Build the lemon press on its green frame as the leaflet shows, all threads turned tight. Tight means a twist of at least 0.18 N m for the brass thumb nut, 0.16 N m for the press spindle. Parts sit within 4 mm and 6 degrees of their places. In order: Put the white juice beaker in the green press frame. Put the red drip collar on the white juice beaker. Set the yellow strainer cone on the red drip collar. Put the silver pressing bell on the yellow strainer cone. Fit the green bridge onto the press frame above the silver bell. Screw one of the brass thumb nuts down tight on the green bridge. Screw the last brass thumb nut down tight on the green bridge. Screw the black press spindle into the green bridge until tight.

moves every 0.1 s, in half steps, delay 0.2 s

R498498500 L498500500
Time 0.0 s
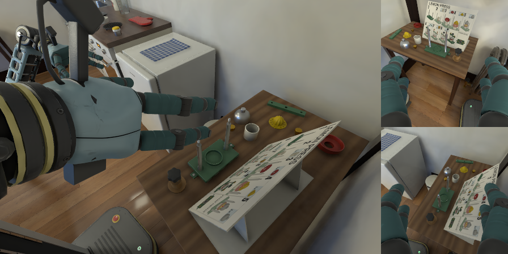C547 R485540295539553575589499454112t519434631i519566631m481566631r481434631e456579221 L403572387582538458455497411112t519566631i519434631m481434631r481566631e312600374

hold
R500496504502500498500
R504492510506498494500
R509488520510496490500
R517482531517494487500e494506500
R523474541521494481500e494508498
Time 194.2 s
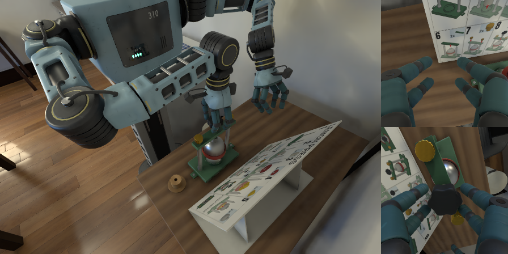C547 R511601346500600500462500592045t519470631i519530631m481530631r481470631e445555308 L561607365522587455410500456034t518525630i519475631m481475631r481525631e562547465

R498498500500358500500
R498498500500358500500
R496498500500358500500
R496500502500356498500
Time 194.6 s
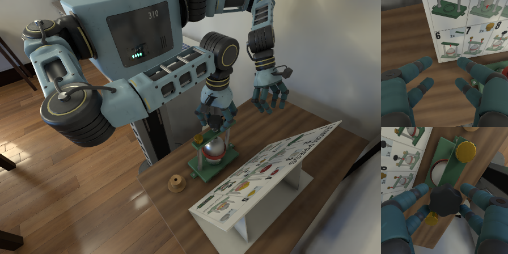C547 R511601346500600500407500536045t519470631i519530631m481530631r481470631e445553308 L561607365522587455410500456034t518525630i519475631m481475631r481525631e562547465

R496500500500356498500
R496498500500356500500
R498498500500356500500
R498498502500358500500
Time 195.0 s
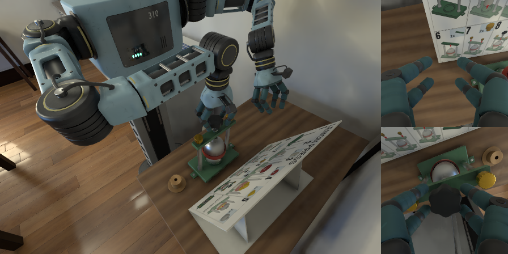C547 R511601346500600500410500457045t519470631i519530631m481530631r481470631e445551307 L561607365522587455410500456034t518525630i519475631m481475631r481525631e562547465

R498500502500358500500
R496500500500358500500
R496498500500356500500
R496498500500356500500
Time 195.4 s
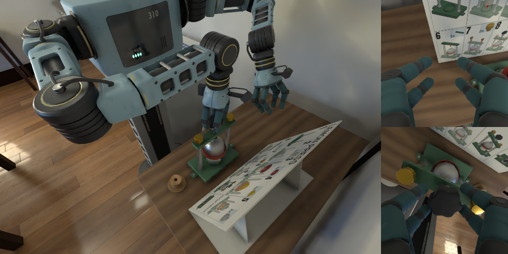C547 R511601346500600500469500405045t519470631i519530631m481530631r481470631e445549307 L561607365522587455410500456034t518525630i519475631m481475631r481525631e562547465

R496498500500356500500
R498500500500356500500
R498500500500356500500
R498500500500358500500
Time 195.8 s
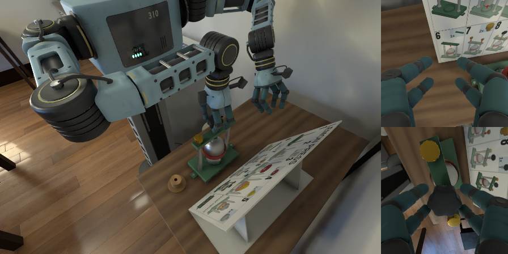C547 R511601346500600500548500412045t519470631i519530631m481530631r481470631e445548307 L561607365522587455410500456034t518525630i519475631m481475631r481525631e562547465

R498498500500358500500
R496498500500358500500
R496498500500364500500
R496500500500402500500
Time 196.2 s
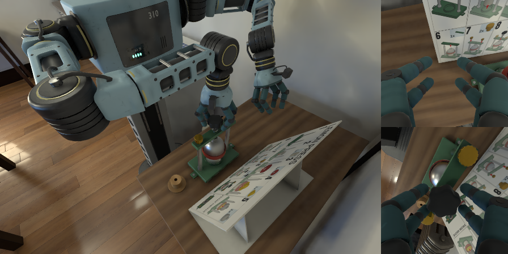C547 R511601346500600500597500474045t519470631i519530631m481530631r481470631e445547307 L561607365522587455410500456034t518525630i519475631m481475631r481525631e562547465

R496500502500444500500
hold
Rt500506500i500494500m500494500r500506500
R498498500t500512500i500488500m500488500r500512500
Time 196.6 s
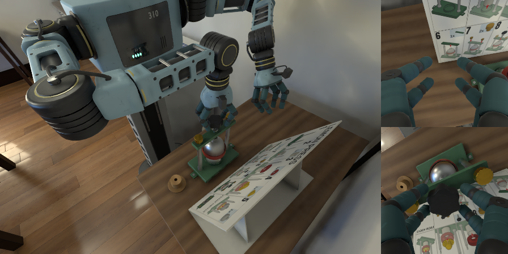C547 R511601346500600500597500526045t519470631i519530631m481530631r481470631e445546307 L561607365522587455410500456034t518525630i519475631m481475631r481525631e562547465

Rt500512500i500488500m500488500r500512500
Rt500503500i500497500m500497500r500503500
Rt500506497i500492497m500492497r500510496
Rt500512495i500482493m500483493r500519493
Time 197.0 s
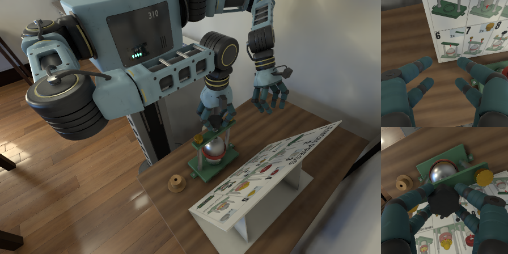C547 R511601346500600500596500527028t519478632i519522632m481522632r481477632e445546307 L561607365522587455410500456034t518525630i519475631m481475631r481525631e562547465

Rt500516494i500477490m500477490r500524490
hold
Rm500480492
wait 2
R498498500500546500500
R498498500500590500500
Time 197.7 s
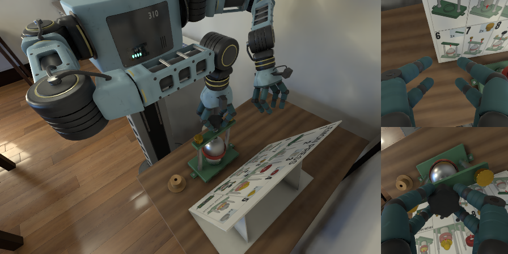C547 R511601346500600500596500527025t519479630i519520630m481520630r481479631e445546307 L561607365522587455410500456034t518525630i519475631m481475631r481525631e562547465

R498498500500626498500
R498498502500638498500
R498498502500642498500
R498498502500644500500
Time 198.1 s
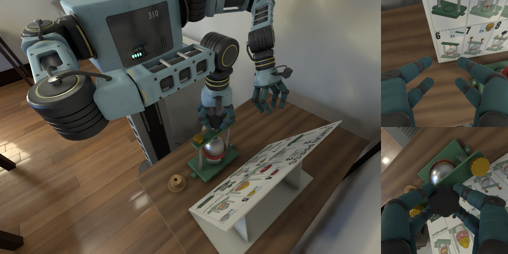C547 R511601346500600500599500490025t519479630i519520630m481520630r481479631e445547307 L561607365522587455410500456034t518525630i519475631m481475631r481525631e562547465

R498498502500644500500
R498498502500644498500
R498498502500644498500
R498498502500644498500
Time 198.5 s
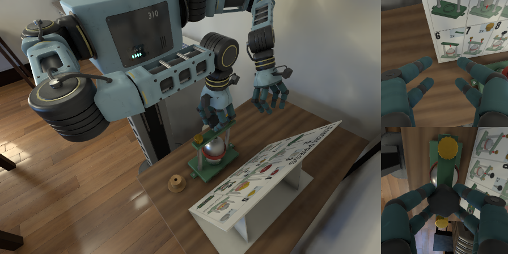C547 R511601346500600500561500421025t519479630i519520630m481520630r481479631e445547307 L561607365522587455410500456034t518525630i519475631m481475631r481525631e562547465

R500500502500644498500e500516502
R500500502500642498500
R500500502500642500500
R500500502500642500500
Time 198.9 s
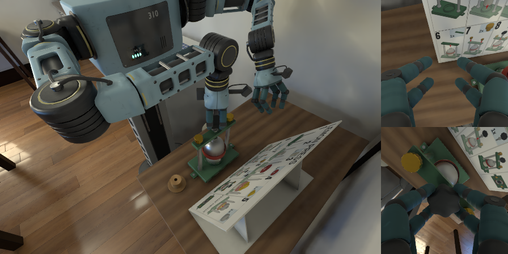C547 R510601346500600500485500401025t519480630i519520630m481520630r481479631e445549307 L561607365522587455410500456034t518525630i519475631m481475631r481525631e562546465

R500500502500644500500
R500498500500644498500
R500498500500644498500
R500500500500644498500t499513495m501479491
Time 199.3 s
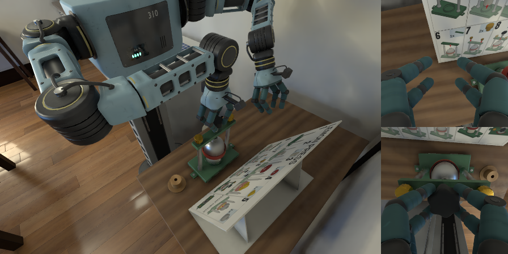C547 R510601346500600500418500443025t519480630i519521631m481520630r481479630e445551308 L561607365522587455410500456034t518525630i519475631m481475631r481525631e562546465

R500500500500644500500
R500500500500644500500
R500500500500644500500
R498500502500644500500
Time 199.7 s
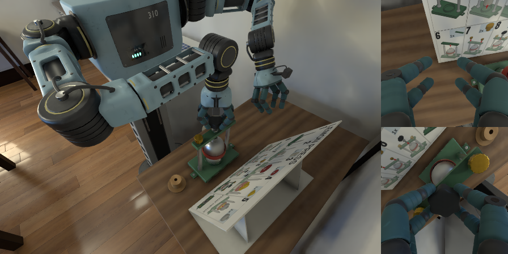C547 R510601346500600500402500520025t519480630i519521631m481520630r481479630e445553308 L561607365522587455410500456034t518525630i519475631m481475631r481525631e562546465

R498500502500642500500
R498500502500642500500
R500500500500644498500
R500500500500644498500
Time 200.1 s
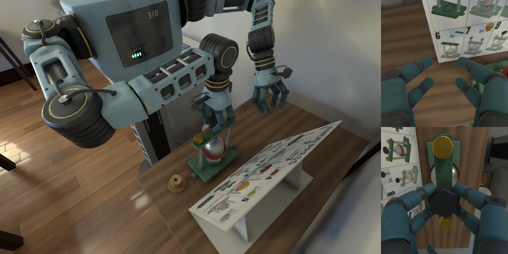C547 R510602346500600500447500585025t519480630i519521630m481520630r481479630e445555308 L561607365522587455410500456034t518525630i519475631m481475631r481525631e562546464

R500500500500644500500
R500500500500636500500t499510497i501483494m501484494r501516494
R500500500500598500500t500503499i500494498m500494498r500506498
R498498500500554500500t500499500i500501500m500501500r500499500
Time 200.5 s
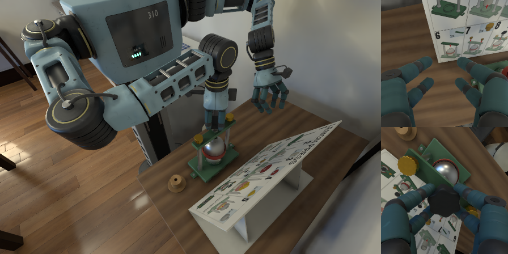C547 R510602346500600500525500597025t519480630i519521630m481520630r481479630e445557309 L561607365522587455410500456034t518525630i519475631m481475631r481525631e562546465

R498498500t500497500i500503500m500503500r500497500
R498498500500506500500t500496500i500505500m500505500r500496500
Rt500493500i500508500m500508500r500493500
Rt499492500i500507500r500493500
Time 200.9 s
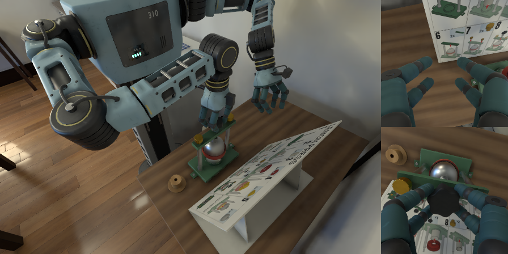C547 R511602346500600500563500578029t519477631i519522631m481522630r481477631e445558309 L561607366522587455410500456034t518525630i519475631m481475631r481525631e562546464

Rt499495500r500496500
Rt500499500i500502500m500502500
Rm500501501
hold
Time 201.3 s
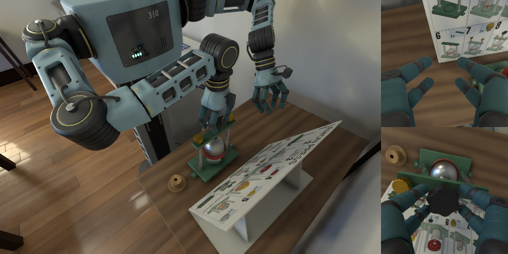C547 R511602346500600500564500577044t518469631i519530631m481529630r481470631e445558309 L561607366522587455410500456034t518525630i519475631m481475631r481525631e562546465

hold
R498500500500456500500
R498500500500410500500
R496500500500374500500
R496500502500362500500
R496498502500358500500
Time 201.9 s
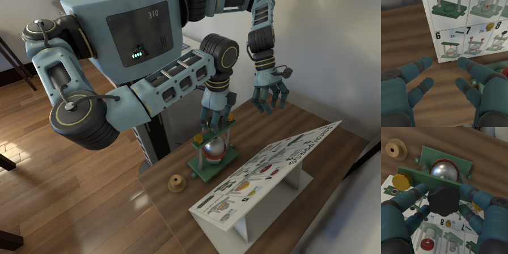C547 R511602346500600500548500588044t519470631i519530631m481530631r481470631e445558309 L561607365522587455410500456034t518525630i519475631m481475631r481525631e562546465

R498498500500356498500
R498498500500356500500
R496500500500356500500
R496498500500358500500
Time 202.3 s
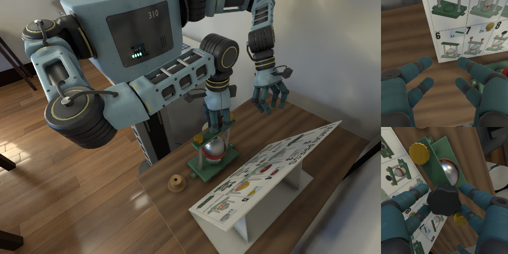C547 R511602346500600500471500596044t519470631i519530631m481530631r481470631e445555308 L561607365522587455410500456034t518525630i519475631m481475631r481525631e562546465

R496500500500358500500
R498498500500358498500
R498498500500356498500
R496498500500356498500
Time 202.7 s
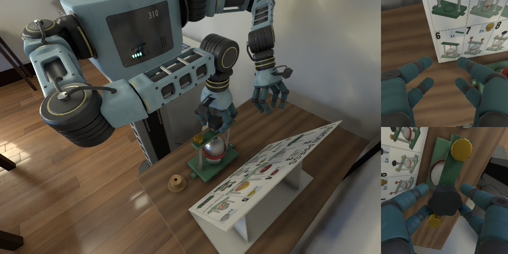C547 R511602346500600500411500545044t519470631i519530631m481530631r481470631e445553308 L561607365522587455410500456034t518525630i519475631m481475631r481525631e562546465

R496500502500356500500
R496500502498356500500
R498498502498358500500
R498498500500358500500
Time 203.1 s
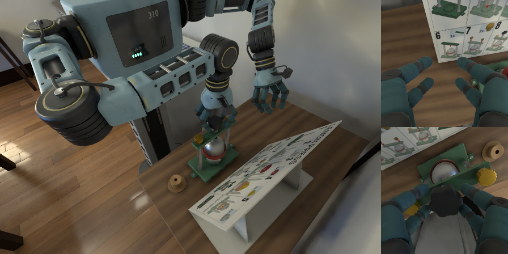C547 R511602346500600500406500466044t519470631i519530631m481530631r481470631e445551307 L561607365522587455410500456034t518525630i519475631m481475631r481525631e562546465

R496498500500358500500
R496500500500356500500
R496500500500356500500
R498498500500356500500
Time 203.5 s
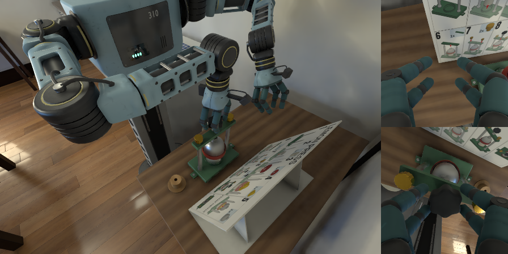C547 R511602346500600500459500409044t519470631i519530631m481530631r481470631e445549307 L561607366522587455410500456034t518525630i519475631m481475631r481525631e562546465

R498498500500356500500
R498498500500358500500
R496500500500358500500
R496500500500358500500
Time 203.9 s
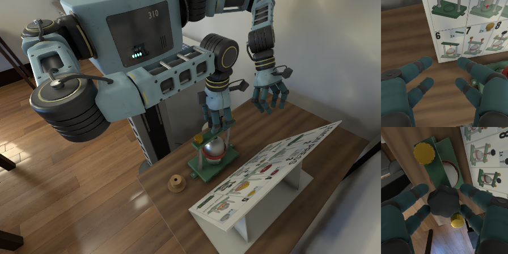C547 R511602346500600500539500408044t519470631i519530631m481530631r481470631e445548307 L561607365522587455410500456034t518525630i519475631m481475631r481525631e562546465

R496500500500356500500
R498498500500356500500
R498498500500364500500
R498498502500402500500
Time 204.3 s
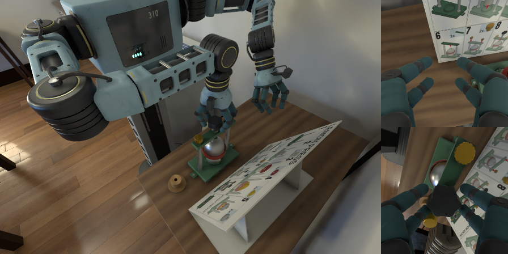C547 R511602346500600500593500464044t519470631i519530631m481530631r481470631e445547307 L561607365522587455410500456034t518525630i519475631m481475631r481525631e562546465

R496500502500446500500
hold
R496500500500494500500t500505501i500495501m500494500r500505501
Rt500511501i500489501m500488500r500511501
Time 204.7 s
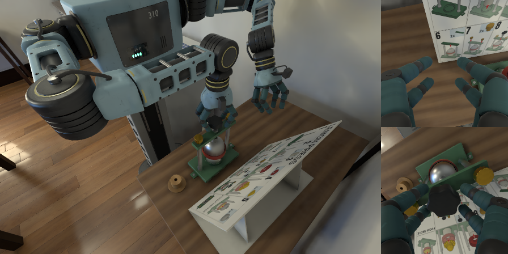C547 R511602346500600500597500525044t519470631i519530631m481530631r481470631e445546307 L561607365522587455410500456034t518525630i519475631m481475631r481525631e562546465

R498498500t500511500i500489500m500488500r500512500
Rt500508500i500491500r500508500
Rt500505498i500493497m500493497r500509497
Rt500511495i500484493m500484493r500517493
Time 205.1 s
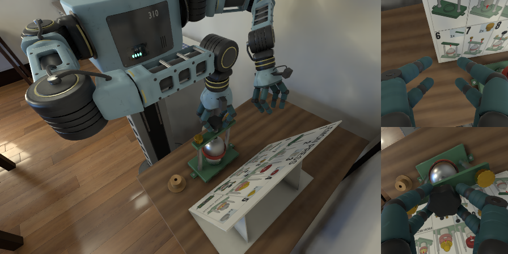C547 R511602346500600500596500527029t519477632i519523631m481522631r481477632e445546307 L561607365522587455410500456034t518525630i519475631m481475631r481525631e562546465

Rt500515493i500478490m500477490r500524489
Rm500479491
Rt499514495i500480492
hold
Rr500522491
